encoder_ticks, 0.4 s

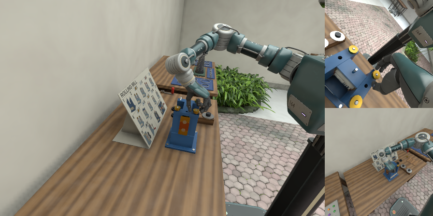R joints 105 26 -112 90 -48 100 47, 442 -74 985, -1 2 -100, -98 -18 0, 34, tips 15 22 124, 24 71 125, 6 71 125, -10 40 64, -22 40 58. Torso joints 684. Base. Camera 533 618 1362, 7 -87 -49, -99 -12 8
3243,2348,775,3072,1501,3184,2585,34,15,22,124,24,71,125,6,71,125,-10,40,64,-22,40,58,684,0,0,2048

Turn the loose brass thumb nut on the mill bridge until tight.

3254,2281,797,3180,1265,3297,2193,34,15,22,124,24,71,125,6,72,125,-10,40,66,-21,39,59,684,0,0,2048
